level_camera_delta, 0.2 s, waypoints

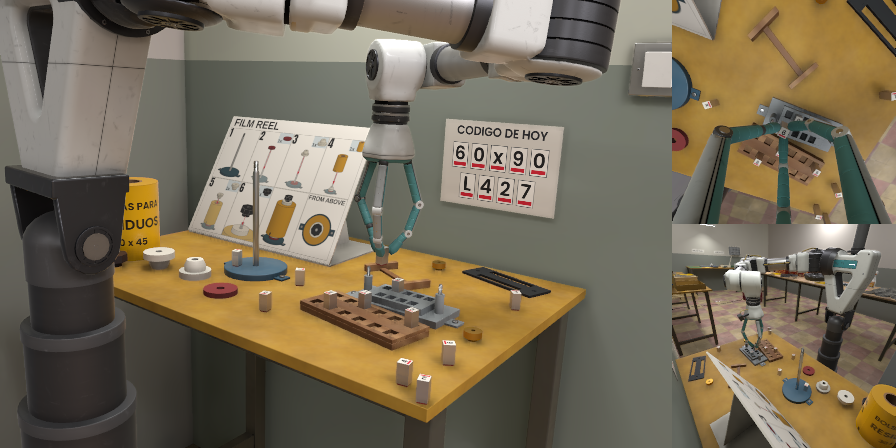R 86 268 998, -1 100 0, 68 0 -73, 15, tips 0 -13 199, 12 6 199, -13 7 200. Base. Camera 1162, 1 23 97, 100 -3 0

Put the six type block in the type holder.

R511523506501486499485t500501500i495498499m504499499 B500500500
